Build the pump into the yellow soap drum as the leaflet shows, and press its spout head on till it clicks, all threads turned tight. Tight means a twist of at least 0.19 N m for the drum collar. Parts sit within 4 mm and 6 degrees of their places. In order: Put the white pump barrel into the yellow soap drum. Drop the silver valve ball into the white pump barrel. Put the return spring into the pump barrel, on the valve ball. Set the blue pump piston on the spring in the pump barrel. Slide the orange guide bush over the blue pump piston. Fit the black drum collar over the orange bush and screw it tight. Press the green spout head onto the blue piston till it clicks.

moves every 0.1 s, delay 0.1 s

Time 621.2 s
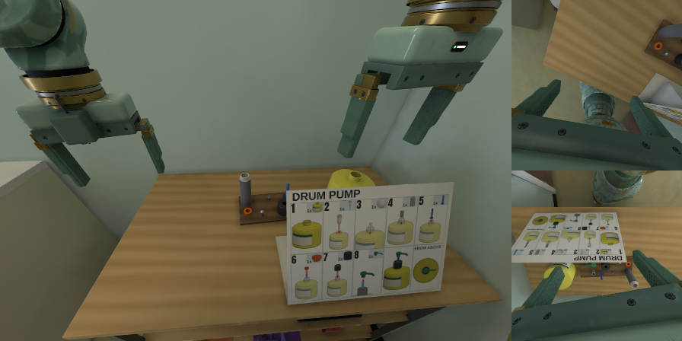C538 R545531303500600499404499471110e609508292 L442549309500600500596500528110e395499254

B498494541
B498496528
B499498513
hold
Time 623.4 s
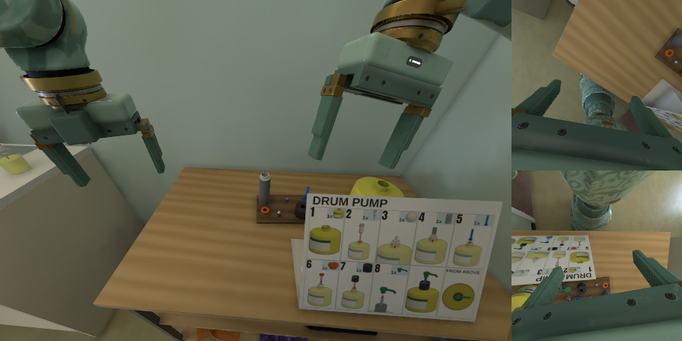C538 R532534297477592468404473491110e608513297 L442549309500600500596500528110e395499254

R472492489476513510500e498511508
R471488489473515510500e498512508
R469482492470517510500e498513508
R468477496466519509500
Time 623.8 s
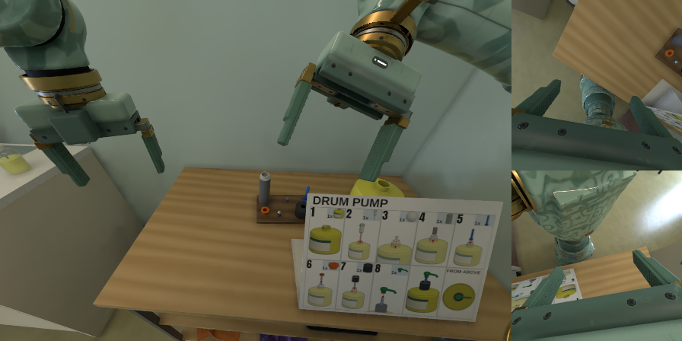C538 R519529294455569443411463525110e606517301 L442548309500600500596500528110e395499254

R468472503462521508500
R469467511458522506500
R470464521453522504500
R472464533450522503500
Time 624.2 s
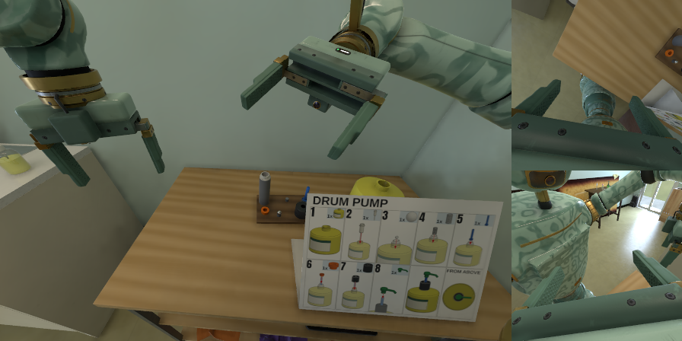C538 R506515298431523432428486568110e605524304 L442548309500600500596500528110e395499254

R475467546446522501500
R480473559442521500500
R485482572438520499500
R490495581435518498500
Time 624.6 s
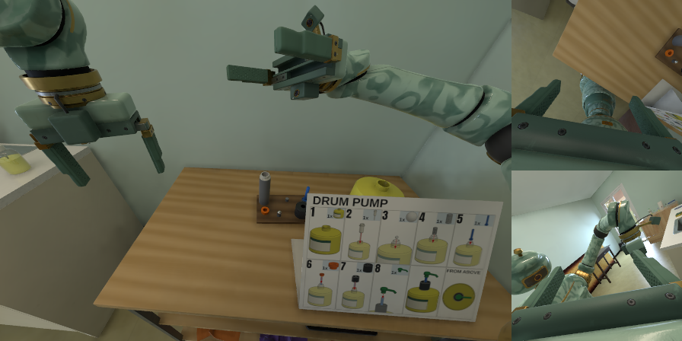C538 R497504323413474459451550571110e604532307 L442548309500600500596500528110e395499254

R494511587433516498500
R498527588433515499500
R500541584432515498500
R501554576432514497500
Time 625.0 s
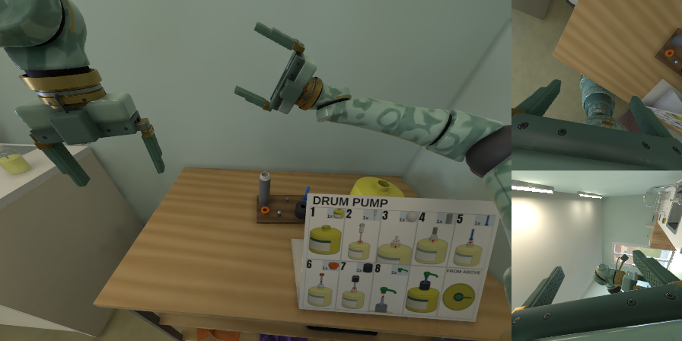C538 R496514361409462515462593501110e603539308 L442548309500600500596500528110e395499253

R501563562435513497500
R501570548437514495500
R501571533440514493500
R504567519444514491500e489484506
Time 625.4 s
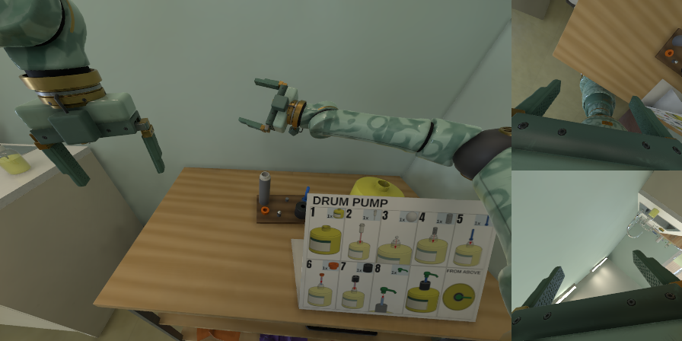C538 R496543383414502552459560431110e600539310 L442548309500600500596500528110e395498254

R507562507449515489500e488479505
R511558498452516487500e486478505
R515553493456518486500e484478505
R517546489461519485500e480478506
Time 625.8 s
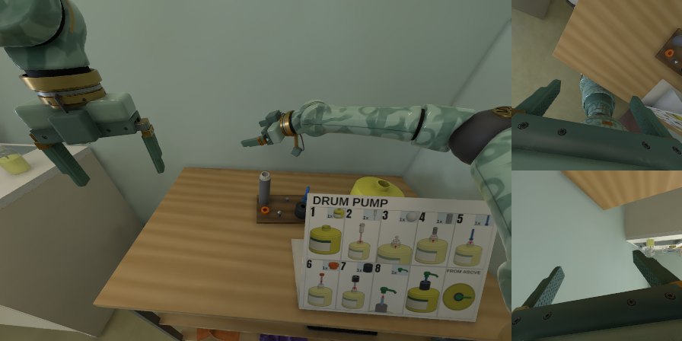C538 R500568384431553549446508416110e594530313 L442548309500600500596500528110e395498254

R518539487464519484500e478480506
R518530486468519484500e475482507
R517524486472519484500e472482506 Le500499500
R514516487476518484500e469483505
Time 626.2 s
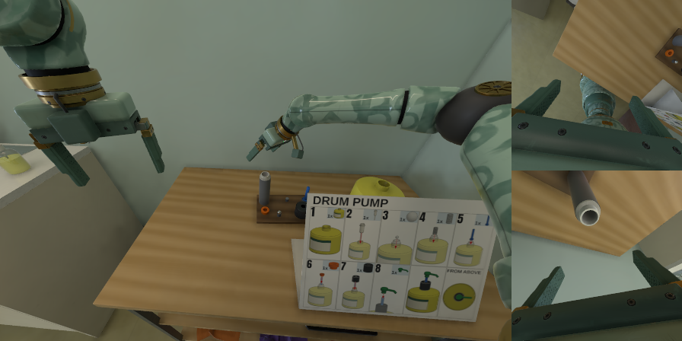C538 R507583378458586530424484437110e584523315 L442549309500600500596500528110e395499253

R511509489480517485500e468486505
R508504491484516486500e468488504
R506499491487514487500e469488502
R504497491489512488500
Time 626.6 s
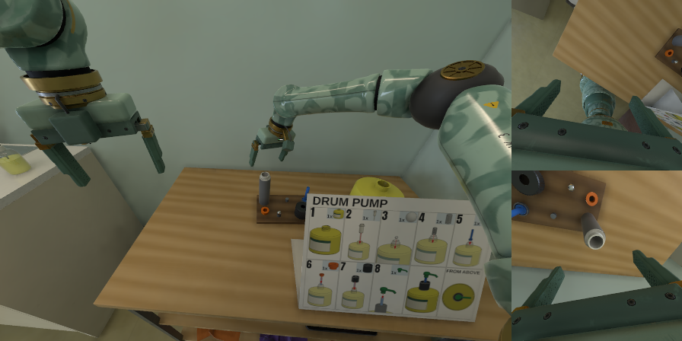C538 R511586374482598512408488462110e570517317 L442549309500600500596500528110e395499254

R502493493491511490500
R501494494493509492500
R500493495495507493500
R500494495497506494500
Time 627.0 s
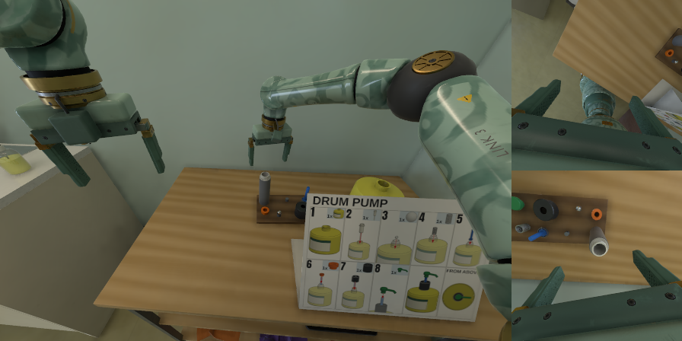C538 R511584371495600502403496476110e561515317 L442549309500600500596500528110e395499254

R499495496498505496500
R499496497498503497500
hold
R500499500
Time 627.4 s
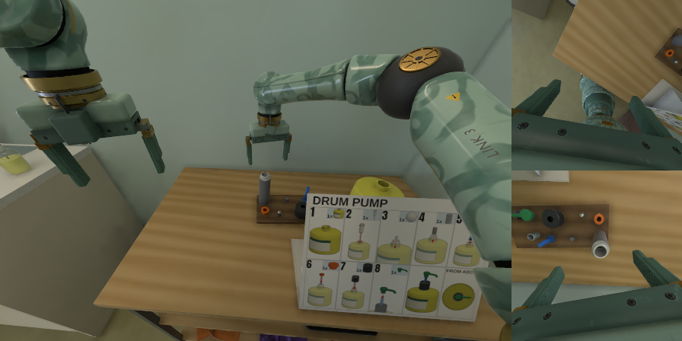C538 R511582370500600500402500481110e558514317 L442549309500600500596500528110e395499254

hold
hold
R497504501
R493510502501500500460
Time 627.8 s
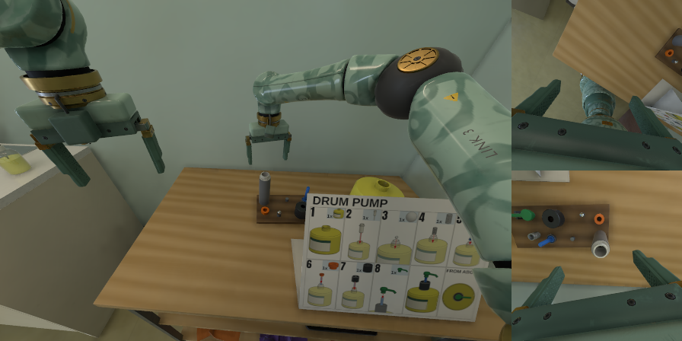C538 R510583371500600500402500481110e557515317 L442549309500600500596500528110e395499254

R494517502501499500460e498514505
R498520501501499500462e503517506 Le500501501
R500514500
hold
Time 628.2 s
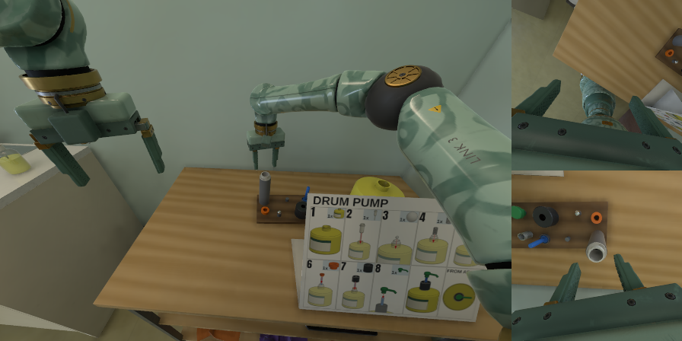C538 R509590371500600501402500480054e557520319 L442549309500600500596500528110e395499253

hold
hold
R501510499e503509503
R501520499e505516504
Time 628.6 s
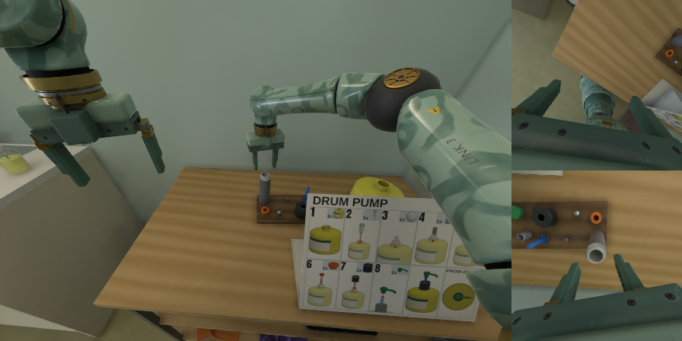C538 R508592371500600501402500480054e557522320 L442549309500600500596500528110e395499254

R501522499e505520505
R500517499e504517504
R500510499
hold
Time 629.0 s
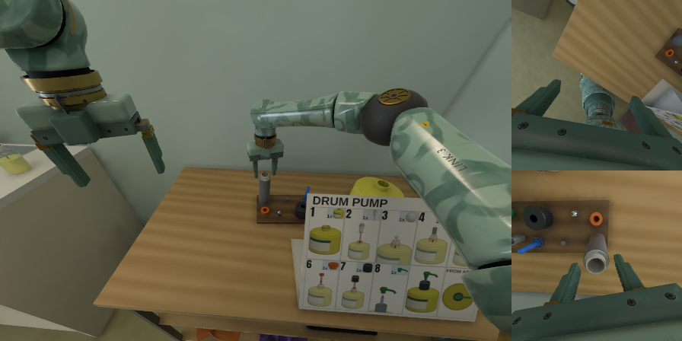C538 R509599371500600501402500480054e559528321 L442548309500600500596500528110e395499254

hold
R501499499500500500470
hold
R500500500
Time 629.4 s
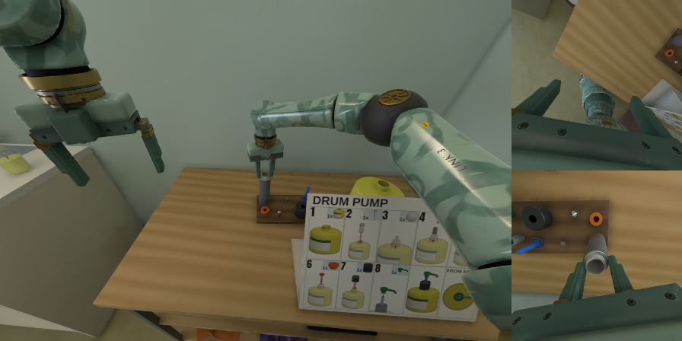C538 R509599371500600501402500480030e559528321 L442548309500600500596500528110e395499254

hold
R500498499
R500487499e504501500
R500473500500500500490
R500461500
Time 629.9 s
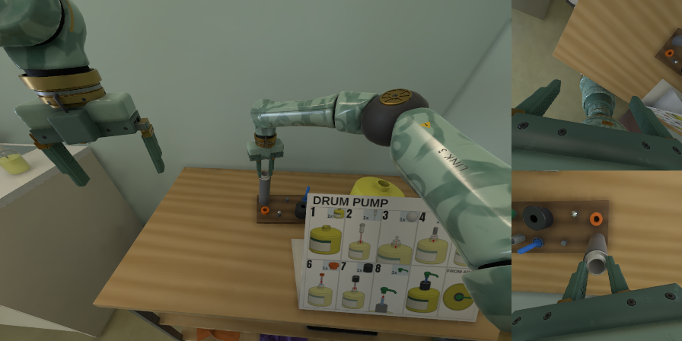C538 R509596371500600501402500480030e560527321 L442548309500600500596500528110e395499254

R500453499
R500449499
R500448500
R500455500e494486495
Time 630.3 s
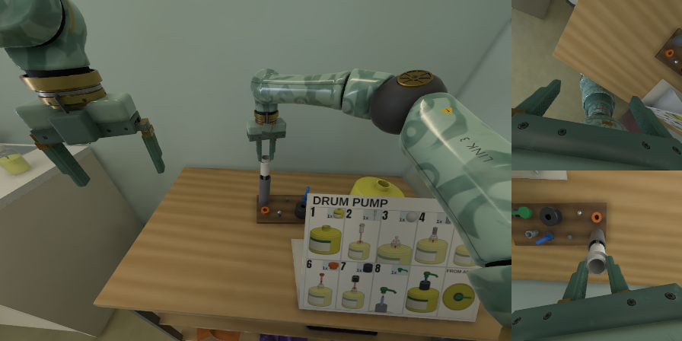C538 R509575371500600501402500480030e559518319 L442549309500600500596500528110e395499254

R502463499500499500500
R513477498500497500500
R526487497500495500500
R541493496500492500500
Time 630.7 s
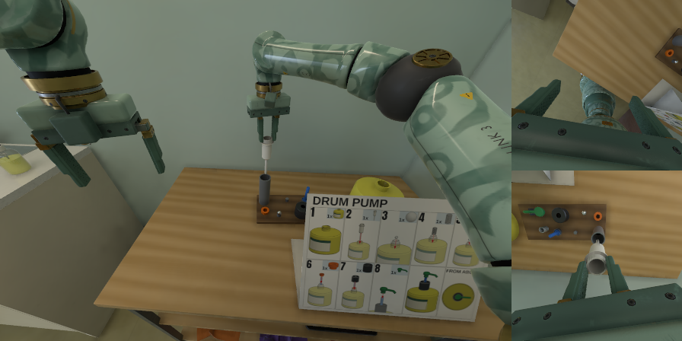C538 R512562370500600501403500477030e563514317 L442549309500600500596500528110e396499254

R550496495499490500500
R554498495499490500500
R554498495499490500500
R554499494499489500500
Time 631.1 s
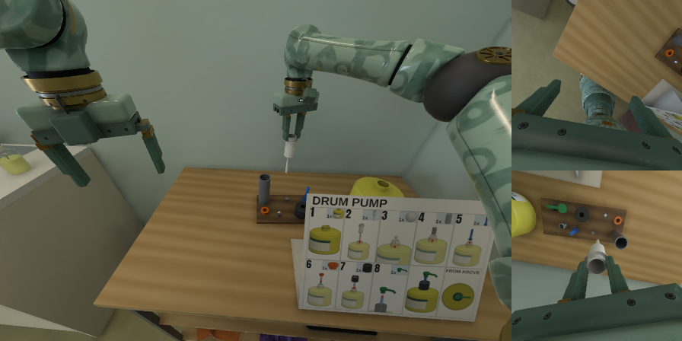C538 R534560369499600501407500464030e583516313 L442549309500600500596500528110e395499254

R554500494499489499500
R554500495500490499500
R553500495500490499500
R553500494499489500500
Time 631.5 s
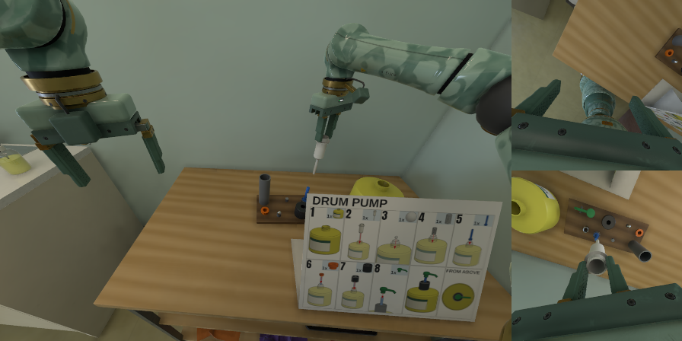C538 R557560366500600501414500449030e600520307 L442549309500600500596500528110e395499254

R554501494499489500500
R553501495500490500500
R553501495500490499500
R554502495499490499500e520508482
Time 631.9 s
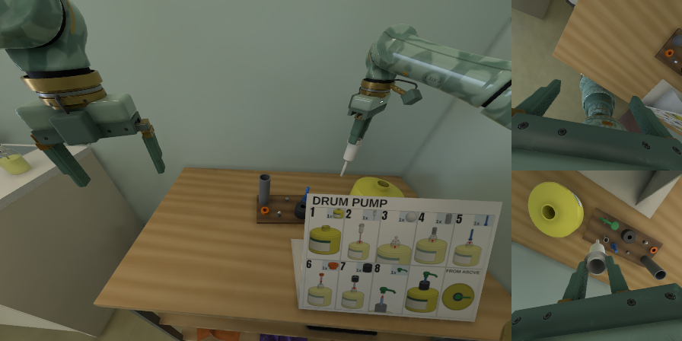C538 R581561364499600501423500436030e611525299 L442549309500600500596500528110e395499254

R554503495499490500500e517506484
R552503495500490500500
R548504495500490499500
R538505496500492499500
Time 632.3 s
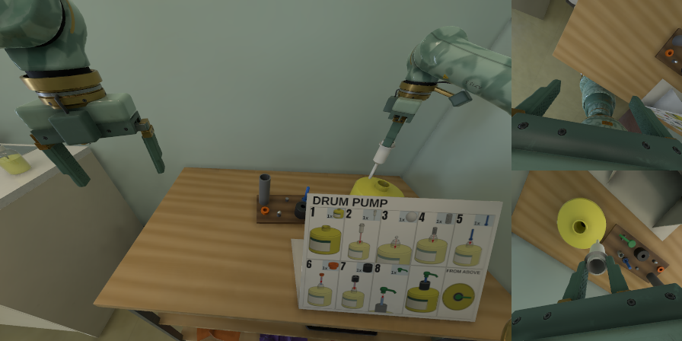C538 R604562361499600501434500425030e618528293 L442549309500600500596500528110e395499254

R527505497500495499500
R514503498500497500500
hold
hold
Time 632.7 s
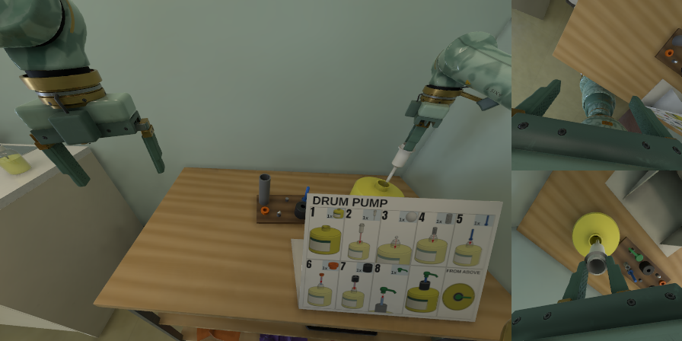C538 R614564360499600501440500420030e619530291 L442549309500600500596500528110e395499254

hold
hold
R499514502500500499500
R498529504
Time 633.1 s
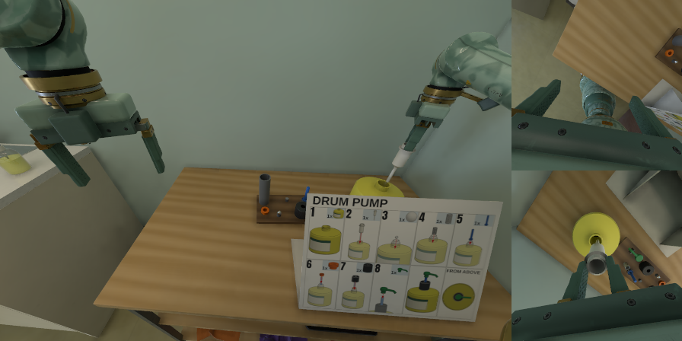C538 R614565361500600501440500420030e620531291 L442549309500600500596500528110e395499254

R498537504
R499537503
R500531501
R500523499
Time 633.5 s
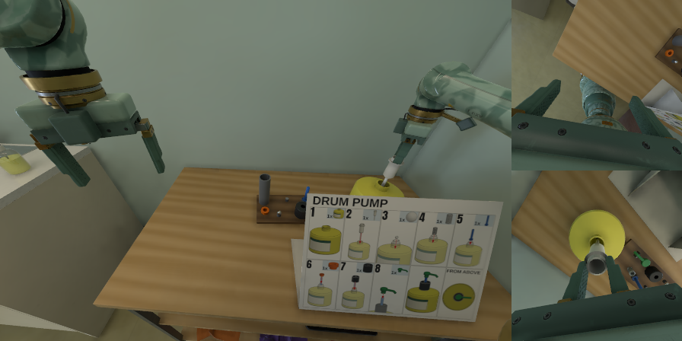C538 R613581362501600500440501420030e621536291 L442549309500600500596500528110e395499254

R499519499
R499520499
R500526499
R500530499
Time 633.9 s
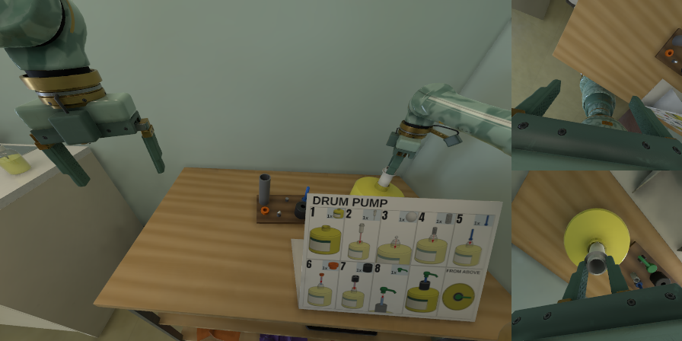C538 R613590362501600501440501420030e621539291 L442549309500600500596500528110e395499254

R499526500
R499517500
R499508500
R498502499
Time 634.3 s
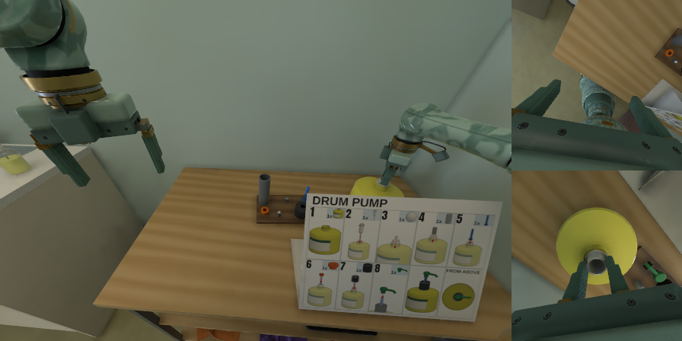C538 R613600363501600501440502420030e621541291 L442549309500600500596500528110e395499254

hold
hold
R498502500499500501514
hold
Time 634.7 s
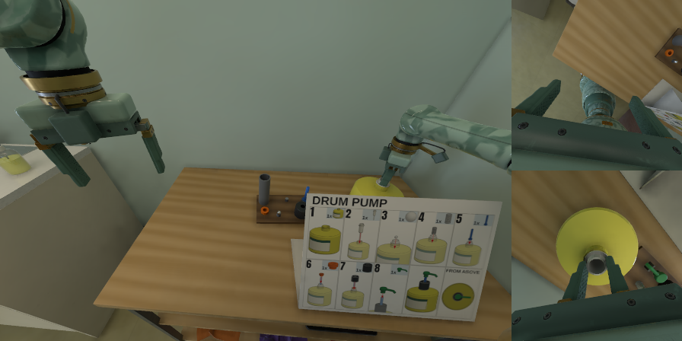C538 R613600363501600501440502420031e621541291 L442549309500600500596500528110e395499254

hold
hold
hold
hold
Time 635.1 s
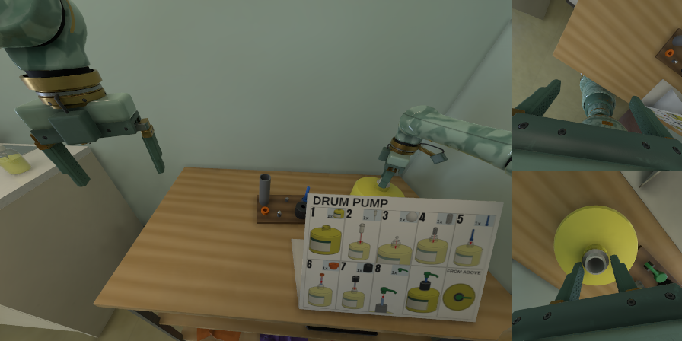C538 R613601362501600501440501420044e621541291 L442549309500600500596500528110e395499254

hold
Re500495500
Re499491501
R501498499e500490499
